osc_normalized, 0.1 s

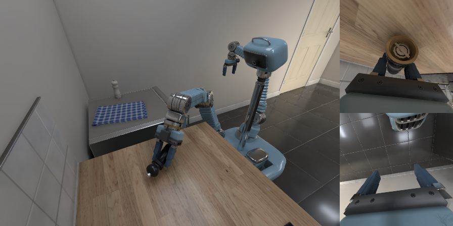R 424 -202 931, 0 0 -100, 0 100 0, 94. L -207 691 943, -33 50 -80, -84 -54 0, 46. Camera -575 806 1405, 77 -33 -55, -41 -91 -4

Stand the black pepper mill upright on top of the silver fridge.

[0.000, 0.000, 0.000, 0.000, 0.000, 0.000, -1.00, 0.041, -0.131, 0.001, 0.000, 0.003, -0.010, 0.23]
